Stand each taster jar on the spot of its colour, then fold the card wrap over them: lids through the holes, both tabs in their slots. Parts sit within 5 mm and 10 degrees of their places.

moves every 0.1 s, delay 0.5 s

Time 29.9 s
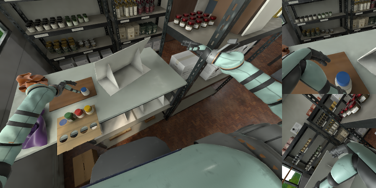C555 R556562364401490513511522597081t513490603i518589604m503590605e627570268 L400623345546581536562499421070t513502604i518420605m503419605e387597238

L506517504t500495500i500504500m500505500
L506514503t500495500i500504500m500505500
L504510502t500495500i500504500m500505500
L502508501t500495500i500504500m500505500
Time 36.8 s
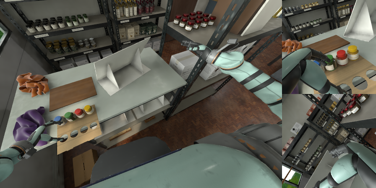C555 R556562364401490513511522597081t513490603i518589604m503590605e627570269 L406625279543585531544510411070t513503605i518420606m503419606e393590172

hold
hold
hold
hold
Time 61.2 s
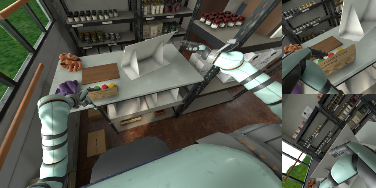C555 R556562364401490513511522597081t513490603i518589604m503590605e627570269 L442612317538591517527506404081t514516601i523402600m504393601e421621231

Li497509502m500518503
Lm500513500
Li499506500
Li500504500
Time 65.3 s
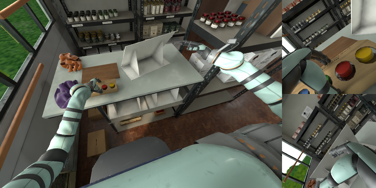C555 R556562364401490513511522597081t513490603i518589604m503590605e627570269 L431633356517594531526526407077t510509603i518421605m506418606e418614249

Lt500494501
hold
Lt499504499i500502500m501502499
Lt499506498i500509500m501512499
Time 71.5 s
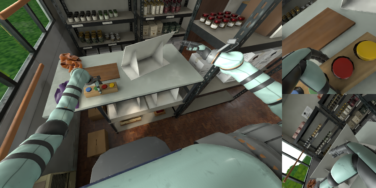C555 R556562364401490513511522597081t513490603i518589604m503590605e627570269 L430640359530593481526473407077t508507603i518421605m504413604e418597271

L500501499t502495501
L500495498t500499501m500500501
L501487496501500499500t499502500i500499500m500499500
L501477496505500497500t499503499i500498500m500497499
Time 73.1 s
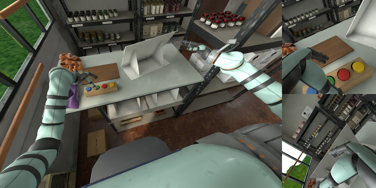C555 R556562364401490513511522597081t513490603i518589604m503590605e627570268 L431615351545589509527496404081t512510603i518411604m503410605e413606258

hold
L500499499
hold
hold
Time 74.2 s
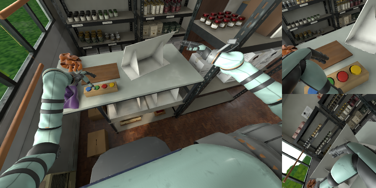C555 R556562364401490513511522597081t513490603i518589604m503590605e627570268 L431611348548587513527500404081t512511603i518411604m503410605e412608254

done
